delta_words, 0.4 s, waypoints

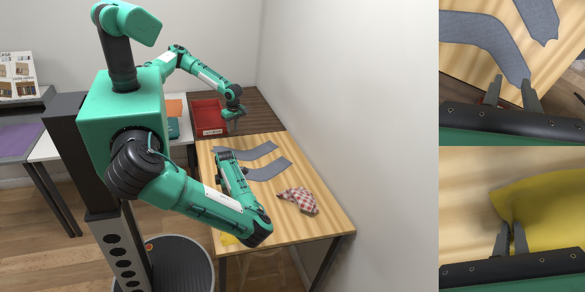R 21 925 816, 1 100 -4, 16 -4 -99, 8. L 64 756 1115, 0 100 1, -87 0 -50, 33. Base. Camera 1739, 0 62 79, 100 1 0

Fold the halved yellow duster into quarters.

R down 3 near 3 tipaway 0 close 5 L right 0 B500500500
